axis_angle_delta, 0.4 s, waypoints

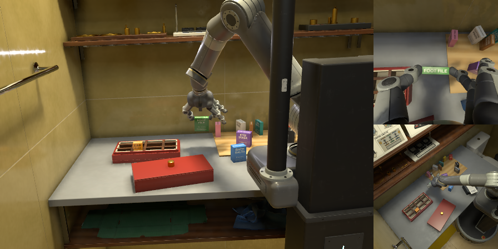R 590 255 166, 58 -11 -81, -18 -98 1, 62, tips 0 -44 176, 30 109 170, 0 42 178, -30 100 174. Camera -865 492 606, 95 -11 -31, -13 -99 -4

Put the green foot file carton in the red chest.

position: 1.4 15.3 -1.6; rotation: 0.15 0.92 0.37 7.0; gripper: 4.7; thumb: 0.0 0.4 0.0; index: 0.0 0.2 -0.1; middle: 0.0 -0.8 -0.1; ring: 0.0 0.0 0.0
